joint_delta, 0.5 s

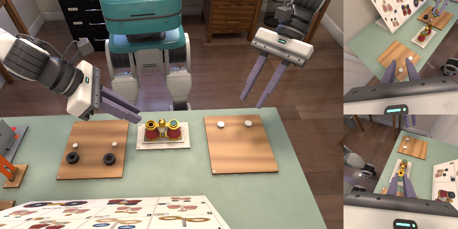R joints 85 39 -94 88 -61 57 -57, 499 -41 109, -5 64 -76, 100 8 0, 17. L joints 74 77 -81 113 -85 49 -17, 496 265 117, 41 -46 -79, -74 -67 0, 34. Torso joints 341. Base. Camera 890 24 559, -64 5 -76, 11 99 -3

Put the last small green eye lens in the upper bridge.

R479543447624421254687498 L501500501501500501501500 T499
